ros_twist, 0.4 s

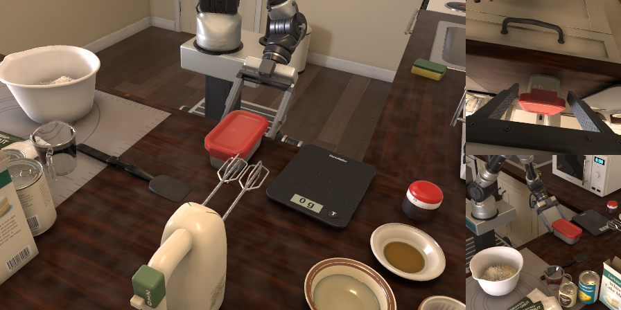R 361 260 41, 76 0 -64, 0 100 -1, 111. Camera 1101 555 557, -73 -32 -60, -44 90 5

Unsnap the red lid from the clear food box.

twist: {linear: {x: 0.006, y: -0.001, z: -0.017}, angular: {x: 0.00, y: 0.00, z: 0.00}}
gripper: {position: 0.111}
